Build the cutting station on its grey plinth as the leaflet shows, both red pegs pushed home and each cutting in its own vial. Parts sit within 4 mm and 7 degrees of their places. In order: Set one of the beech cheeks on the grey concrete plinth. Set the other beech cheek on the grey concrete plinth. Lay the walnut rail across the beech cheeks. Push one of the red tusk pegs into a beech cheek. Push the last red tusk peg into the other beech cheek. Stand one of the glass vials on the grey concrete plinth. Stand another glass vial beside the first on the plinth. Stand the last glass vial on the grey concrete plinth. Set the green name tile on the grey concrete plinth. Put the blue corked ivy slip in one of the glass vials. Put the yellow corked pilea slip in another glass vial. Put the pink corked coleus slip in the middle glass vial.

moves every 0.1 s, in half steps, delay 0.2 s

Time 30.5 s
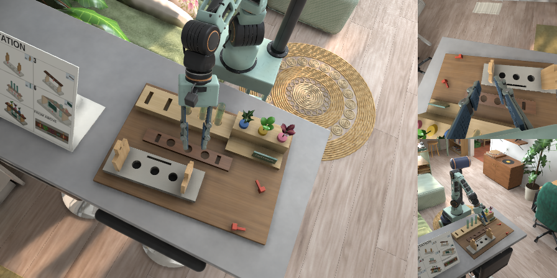C563 R509693346504588453401499490036e550615453

R493546527526432515500e508518420
R495548524523432518500
R493550523522432521500
R493548518519436522500
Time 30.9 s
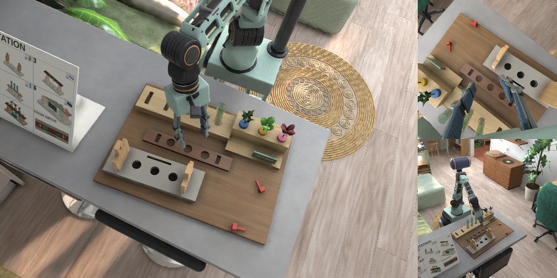C563 R508701354515597481422499437062e552619433

R493544514514444522500
R494542511510456517500
R495540509505472511500
R496530506503486507500
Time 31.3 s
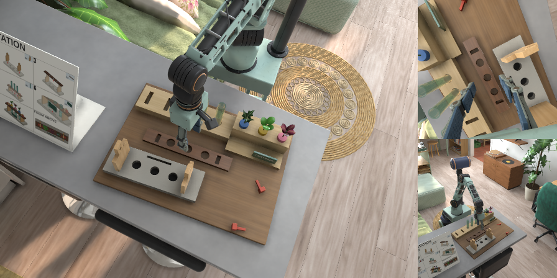C563 R507711357505600497454500411062e553620429

hold
hold
hold
R501522497
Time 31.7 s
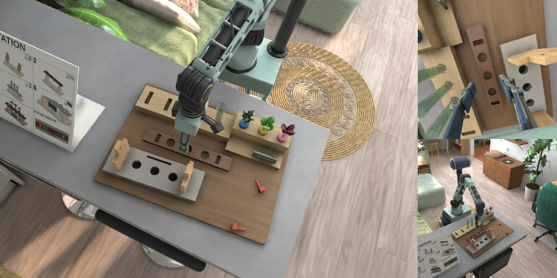C563 R506717358499600501467500406062e553621427

R501546497497502499500
R501560497
R500558500499500498500
R500548500e505512476
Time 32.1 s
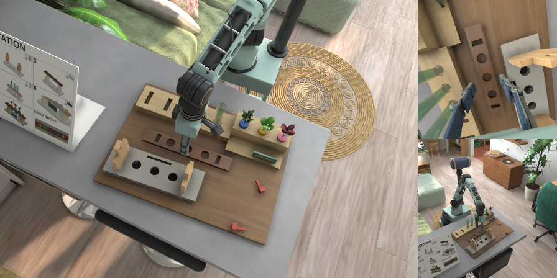C563 R506722358500600500466500406062e553621426

R500532500
R501516502
hold
hold
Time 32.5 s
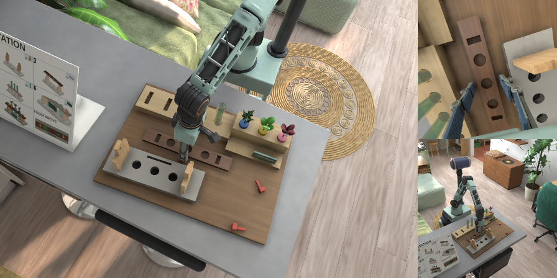C563 R506732358500600500466500406062e554624421

R500498500500500500468
R500500500
hold
hold
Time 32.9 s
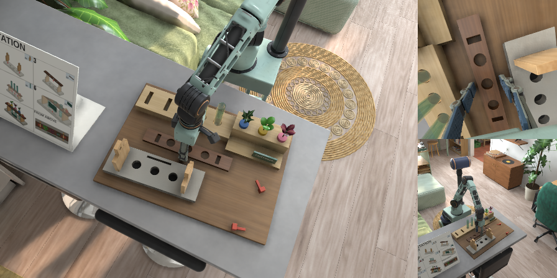C563 R506732358500600500466500406060e553624421

hold
hold
hold
hold
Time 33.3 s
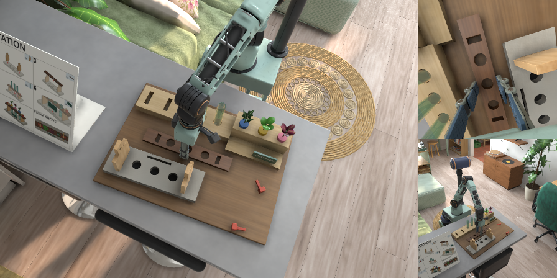C563 R506732358500600500466500406046e553624421

R499482498
R499460498
R497434497
R493418494500498500500
R485408485
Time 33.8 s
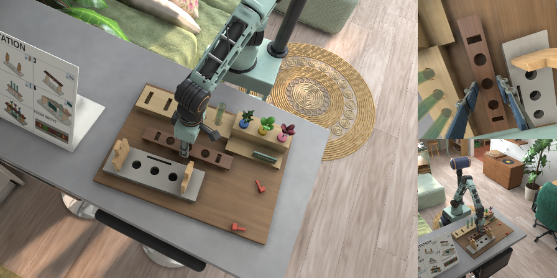C563 R506727358500600500466500406046e553623423

R475410478500498500500
R464414468
R454424461501498502500
R441438452e477532438
